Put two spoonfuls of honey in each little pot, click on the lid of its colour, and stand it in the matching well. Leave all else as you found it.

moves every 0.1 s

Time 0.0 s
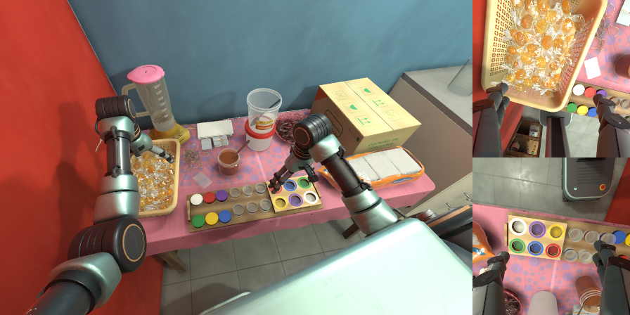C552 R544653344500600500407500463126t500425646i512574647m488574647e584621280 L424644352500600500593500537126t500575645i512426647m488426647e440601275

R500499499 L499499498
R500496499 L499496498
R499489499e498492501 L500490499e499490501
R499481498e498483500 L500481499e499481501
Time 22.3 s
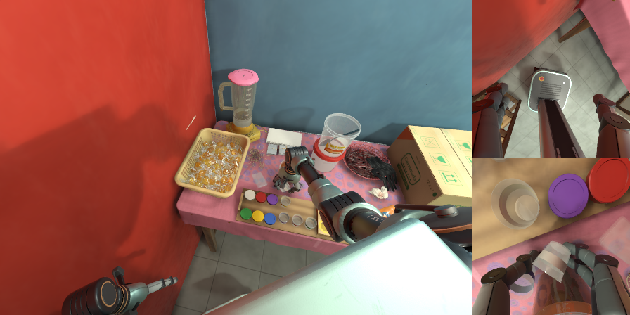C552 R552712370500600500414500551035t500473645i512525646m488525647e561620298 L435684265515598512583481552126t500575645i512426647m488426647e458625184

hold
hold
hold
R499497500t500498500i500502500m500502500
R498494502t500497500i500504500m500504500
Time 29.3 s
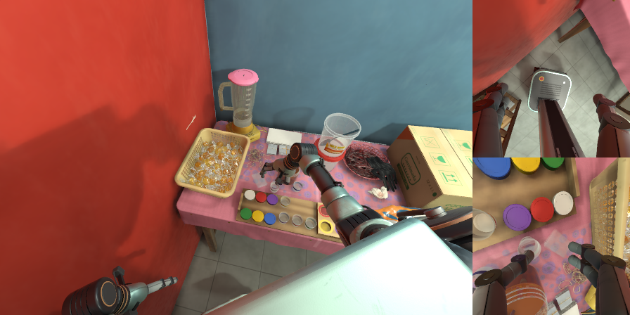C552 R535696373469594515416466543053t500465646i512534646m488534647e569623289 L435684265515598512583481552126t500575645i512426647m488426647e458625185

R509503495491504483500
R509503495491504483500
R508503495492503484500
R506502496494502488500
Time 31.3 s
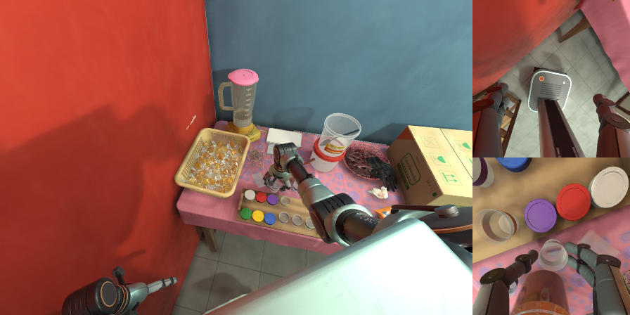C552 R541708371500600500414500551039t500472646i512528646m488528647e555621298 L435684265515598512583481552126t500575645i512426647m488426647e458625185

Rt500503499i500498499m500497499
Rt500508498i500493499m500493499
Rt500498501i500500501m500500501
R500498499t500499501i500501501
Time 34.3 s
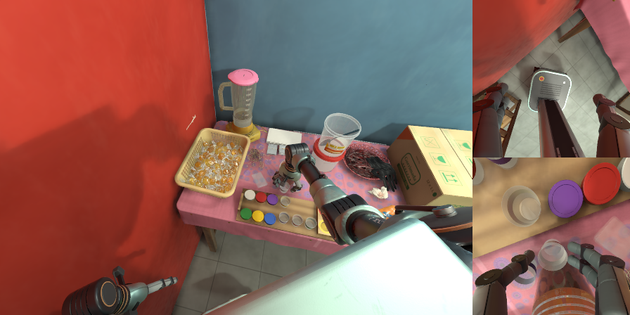C552 R552707370500600500414500551050t500466646i512533647m488533647e562620297 L435684265515598512583481552126t500575645i512426647m488426647e458625185

R501485497501501500500
R505479488500504500500
R510476477500508501500t500499500i500501500m500502500
R515476466500513501500
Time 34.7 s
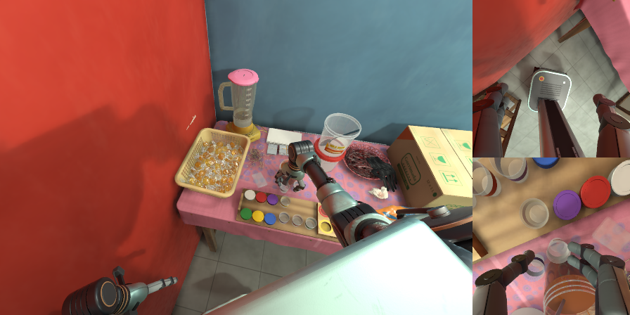C552 R554700366500600500417500556051t500465646i512533647m488533647e569622290 L435684264515598512583481552126t500575645i512426647m488426647e459625184

R518481458500517500500
R520489454500523500500
R520496452500527500500
R520500453499529500500
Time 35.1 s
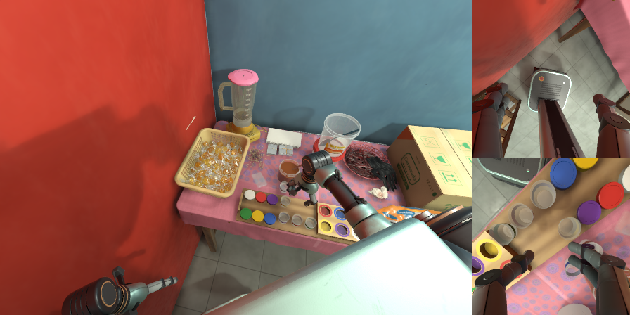C552 R562695348500600501439499579052t500465645i512534647m488534647e586622273 L435684265515598512583481552126t500575645i512426647m488426647e458625185

R519501455499528501500
R517500460500525501500
R515499466500521500500
R510499476500515500500
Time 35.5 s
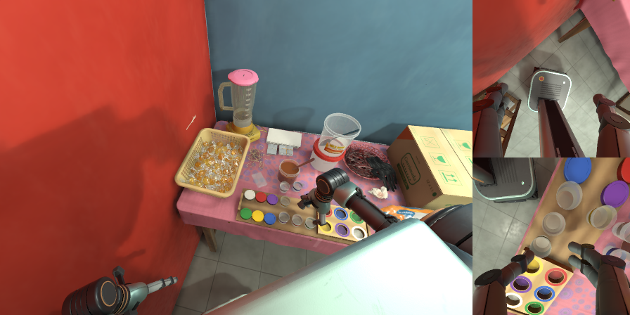C552 R569695331500600501471499596052t500465645i512534647m488534647e601614262 L435684265515598512583481552126t500575645i512426647m488426647e458625185

R506500486500509500500
R502500494499504500500
R500499498
R499499499500500500500
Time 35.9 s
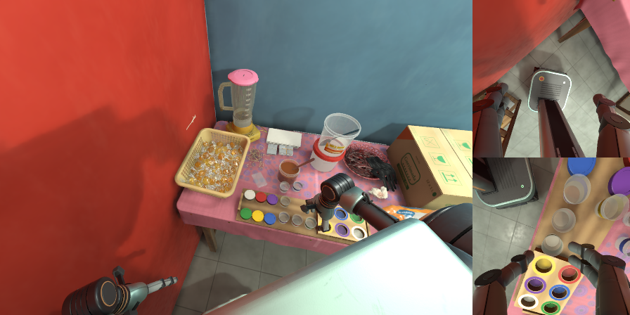C552 R571695328500600500479500598052t500465645i512534647m488534647e604612260 L435684265515598512583481552126t500575645i512426647m488426647e458625185

hold
hold
R500504500
R500510500
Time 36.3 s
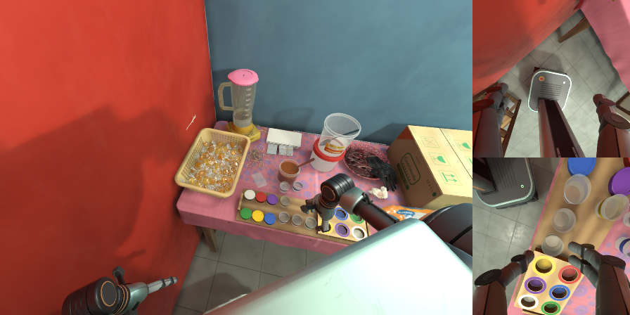C552 R571696328500600500479500598052t500465645i512534647m488534647e603612259 L435684265515598512583481552126t500575645i512426647m488426647e458625185

R499517500
R499520499
R499518499
R500512499t500504500i500496500m500496500
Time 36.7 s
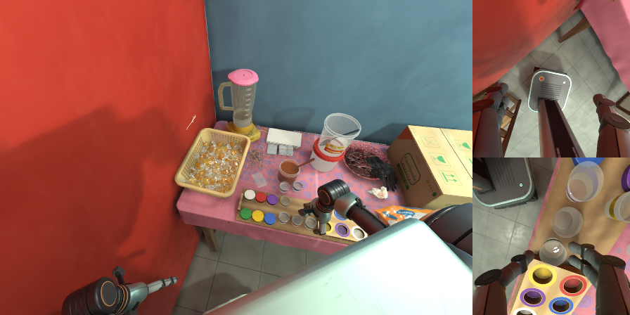C552 R571704328500600500479500598052t500465645i512534647m488534647e598617258 L435684265515598512583481552126t500575645i512426647m488426647e458625185

R500506500t500505500i500495500m500495500
R500502499t500505500i500495500m500495500
R500500499t500505500i500495500m500495500
Rt500501500i500499500m500499500
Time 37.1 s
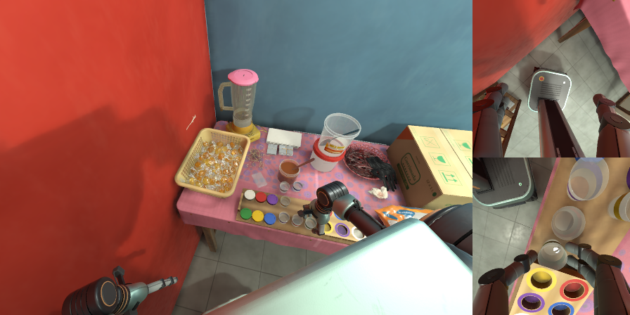C552 R571706328500600500479500598042t500470646i512529647m488529647e597618258 L435684265515598512583481552126t500575645i512426647m488426647e458625185

Rt500507499i500495499m500495499
Rt500502500i500498500m500497500
R499498499t500505499i500496499m500496499
R499491499t500499500i500499500m500499500
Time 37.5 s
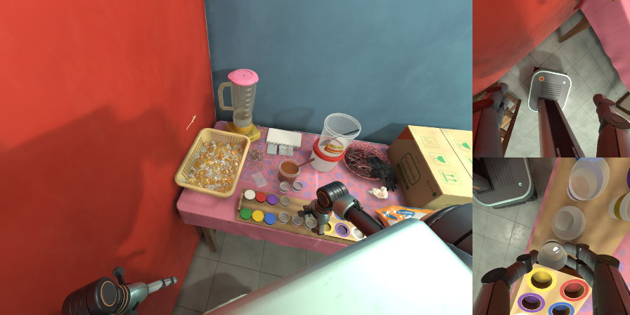C552 R571705328500600500479500598036t500473645i512526646m488526646e597618258 L435684265515598512583481552126t500575645i512426647m488426647e458625185

R499482500
R498469503
R494462509
R485473523500501500500
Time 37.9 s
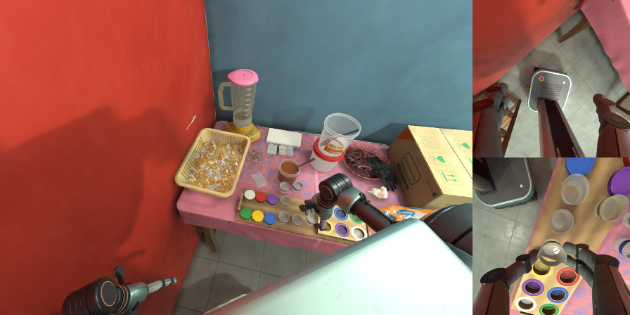C552 R570695329500600500479500598036t500472645i512526646m488526646e602613261 L435684265515598512583481552126t500575645i512426647m488426647e458625185

R476489537
R470499545
R470500545500501500500
R470500545t500501500
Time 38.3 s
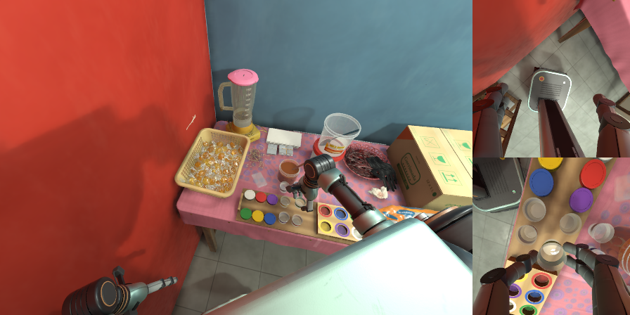C552 R559692347500600500480500598036t500472645i512526646m488526646e586622272 L435684265515598512583481552126t500575645i512426647m488426647e458625185

R471500545
R471500545500501499500
R471500544
R471500544501501500500
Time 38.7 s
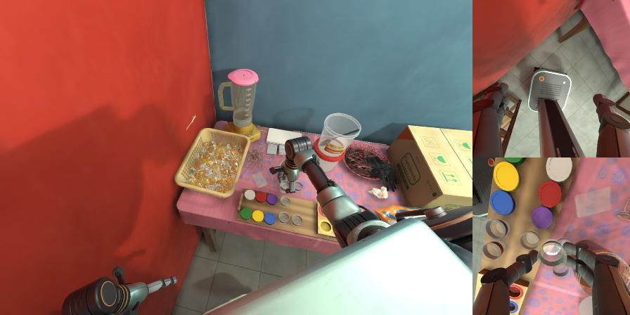C552 R547693366500600499481501598036t500473645i512526646m488526646e566623290 L435684265515598512583481552126t500575645i512426647m488426647e458625185

R474502542
R483511531
R492521520
R501527508t500501500
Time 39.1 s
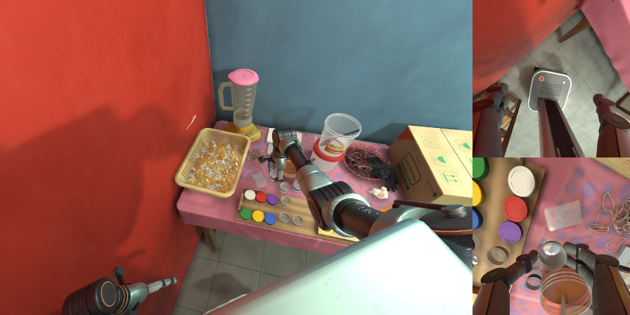C552 R539698380500600500482500598036t500473645i512526646m488526646e553616305 L435684264515598512583481552126t500575645i512426647m488426647e459625184

R505527503t500501501
R504521499
R502514499
R501507499
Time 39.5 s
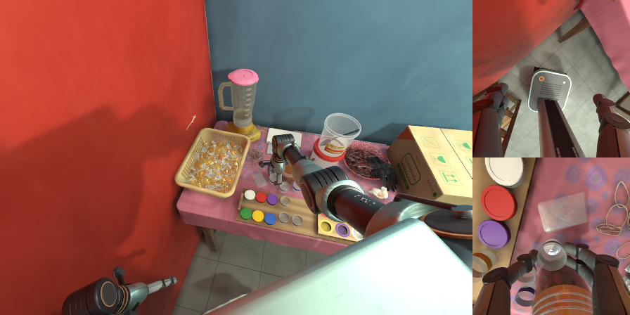C552 R541707381500600500482500598036t500473646i512526646m488526646e549610312 L435684264515598512583481552126t500575645i512426647m488426647e458625184

hold
Rt500501499
hold
hold
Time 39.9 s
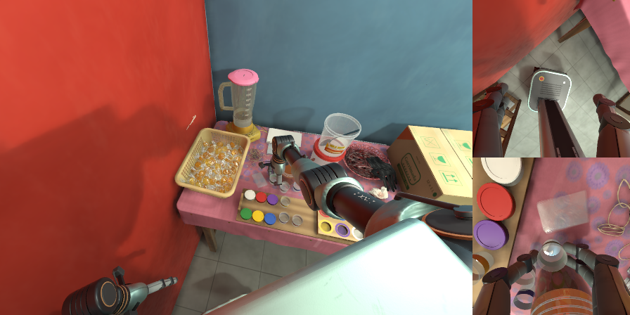C552 R541708381500600500482500598036t500473646i512526646m488526646e549609312 L435684264515598512583481552126t500575645i512426647m488426647e458625184

hold
hold
Rt500492499i500509500m500508500
R500498499t500491499i500510500m500509500
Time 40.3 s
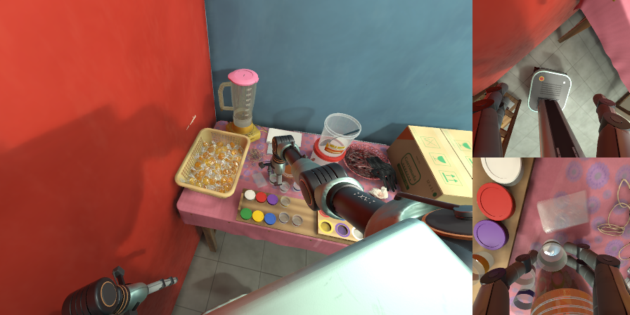C552 R541708381500600500482500598043t500470645i512529646m488529646e549609312 L435684264515598512583481552126t500575645i512426647m488426647e458625184

Rt500492500i500507500m500507500
Rt500497500i500502500m500502500
hold
hold
R500494499t500501500
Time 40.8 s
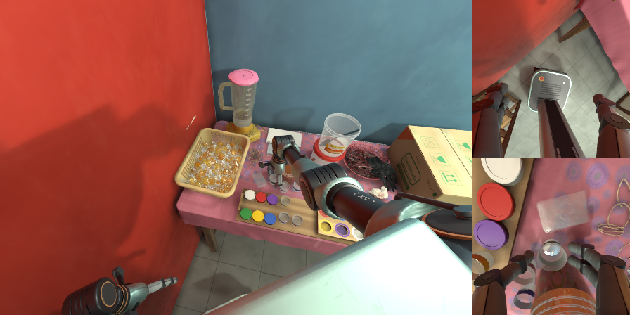C552 R541708381500600500482500598052t500465645i512534646m488534646e549609312 L435684264515598512583481552126t500575645i512426647m488426647e458625184

R500487498
R499479500501503501500
R497473503504506502500
R495475508509511505500t500508500i500492500m500492500
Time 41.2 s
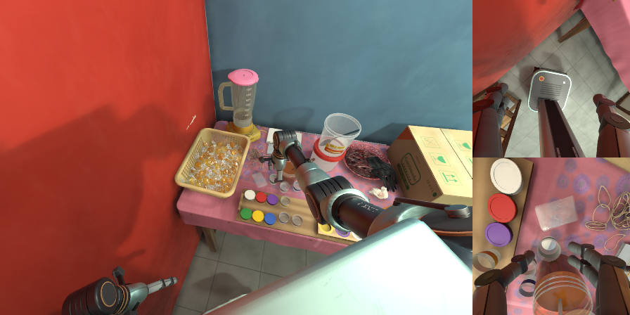C552 R540699383498600505488495599050t500466645i512533646m488533646e553615306 L435684264515598512583481552126t500575645i512426647m488426647e458625184

R494483512513516508500t500502500i500498500m500498500
R492488515515520511500t500511498i500491499m500491499
R491488515515521514500t500504500i500495500m500495500
R491485513515521515500
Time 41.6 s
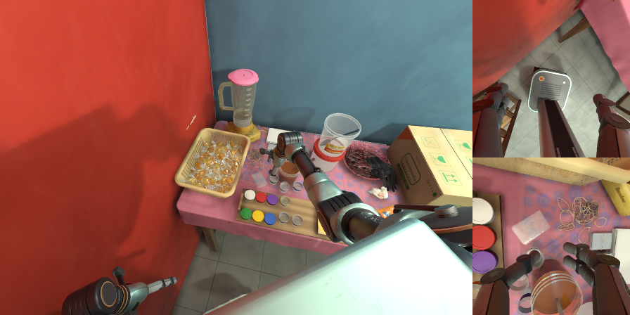C552 R537694389488596525515477596035t500474644i512526646m488526646e559620298 L435684265515598512583481552126t500575645i512426647m488426647e458625184

R491482511514519516500t500502501i500496500m500496500
R490480508513519518500t500506499i500495499m500495499
R490479506512519519500t500517495i500487497m500488497
R491479504511519520500t500502500i500498500m500498500
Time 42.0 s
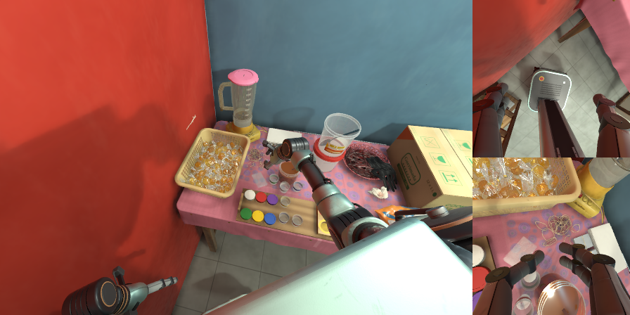C552 R532685394474583550552468580016t500484643i512517645m488518645e565623290 L435684265515598512583481552126t500575645i512426647m488426647e458625185

R492478502510518521500t500507498i500494499m500494499
R493479500509517522500t500492503i500505502m500505502
R495480499508517523500
R498482497507517523500
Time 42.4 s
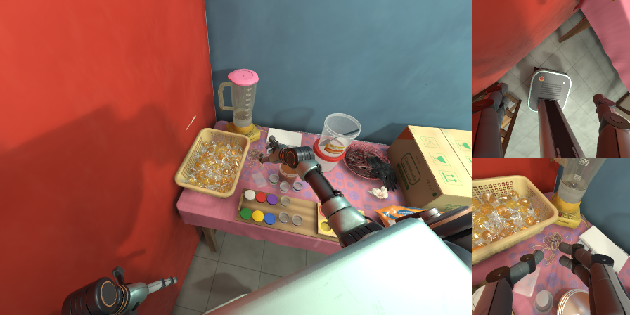C552 R529676395465565567578481559025t500478645i512520646m488521646e571625281 L435684265515598512583481552126t500575645i512426647m488426647e458625185

R502484496506516523500
R505487496506516524500
R509491496506517524500
R515496494505517523500
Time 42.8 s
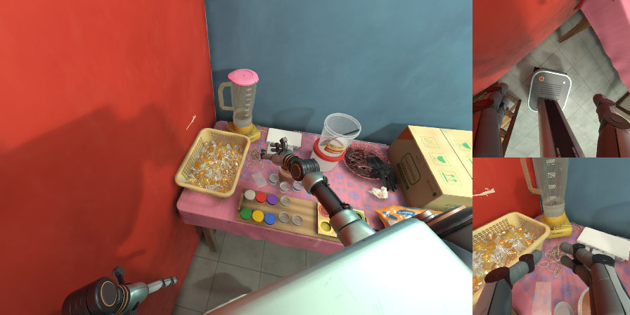C552 R532671394463547580592507538027t500477646i512521647m488522647e576626274 L435684265515598512583481552126t500575645i512426647m488426647e458625185

R520500493505517523500
R523503493505515521500
R521504493504512517500
R519506493504510513500
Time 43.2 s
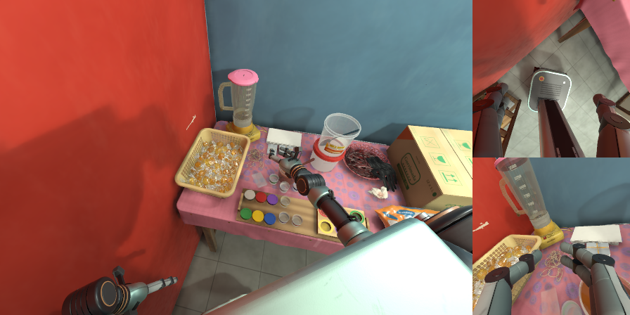C552 R541673392469532589593532520027t500477646i512521647m488522647e579626268 L435684265515598512583481552126t500575645i512426647m488426647e458625185

R520507493504510512500
R527510489504512514500
R534512484505513516500
R540514478507514518500
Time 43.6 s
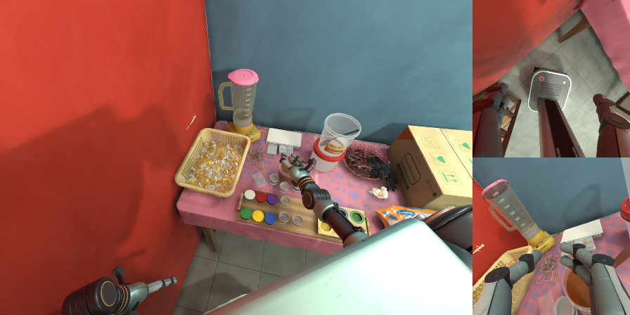C552 R554677386480521596586550507027t500477646i512521647m488522647e581626263 L435684265515598512583481552126t500575645i512426647m488426647e458625185

R546516471509514519500
R546516468510512518500
R539512469510509514500
R528507474508506510500
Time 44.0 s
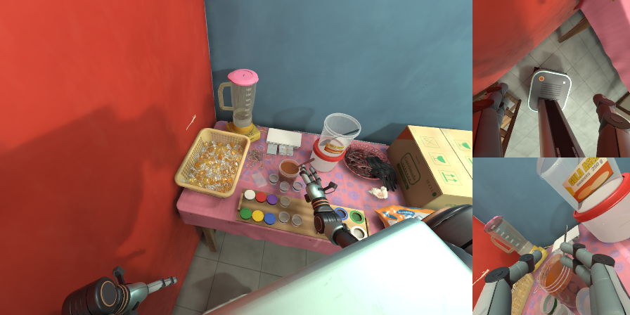C552 R572683374492504600573569503027t500477646i512521647m488522647e582626259 L435684265515598512583481552126t500575645i512426647m488426647e458625185

R518504482505504507500
R509502489503503504500
R503500495
hold
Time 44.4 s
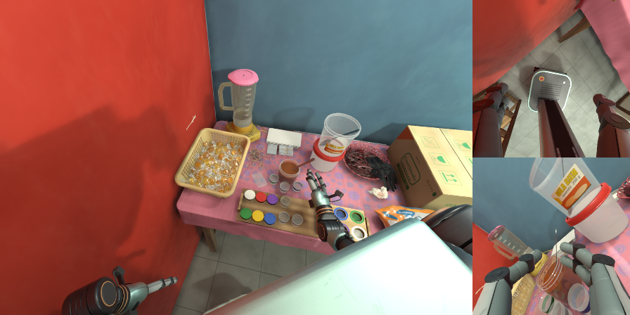C552 R576684370495500600569572503027t500477646i512521647m488522647e582626257 L435684265515598512583481552126t500575645i512426647m488426647e458625185

hold
hold
R500499499
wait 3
R500500505
R501502513500501500500
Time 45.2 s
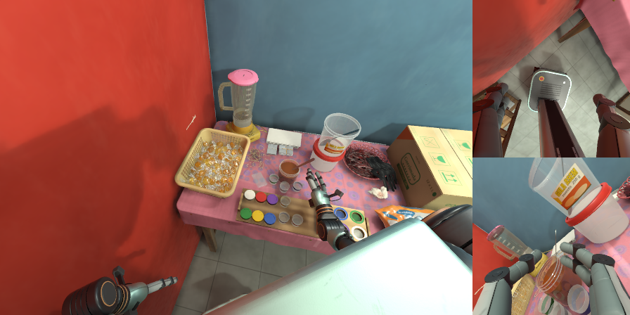C552 R576684372495500600569572503027t500477646i512521647m488522647e582626258 L435684265515598512583481552126t500575645i512426647m488426647e458625185

R502504522
R502505528500502500500
R501504527
R500502522
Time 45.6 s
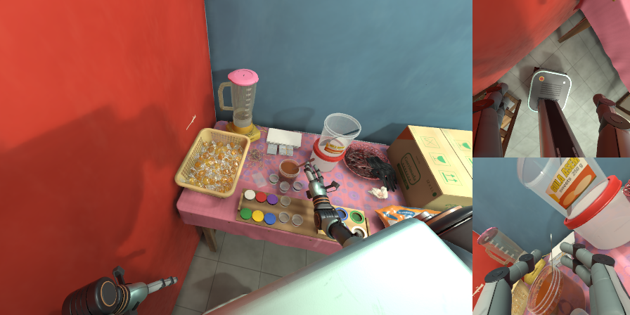C552 R577686382497500600569572502027t500477646i512521647m488522647e576627270 L435684265515598512583481552126t500575645i512426647m488426647e458625185

R500500516
R500498512
R500498507
hold
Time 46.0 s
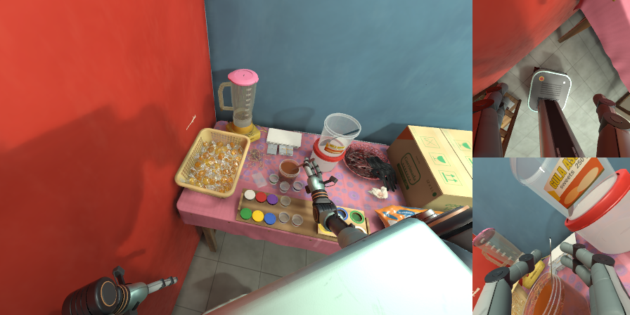C552 R577686387497500600569572502027t500477646i512521647m488522647e573626277 L435684265515598512583481552126t500575645i512426647m488426647e458625185

hold
Rt500504500i500496500m500496500
Rt500505500i500495500m500495500
Rt500505500i500495500m500495500
Rt500505500i500495500m500495500
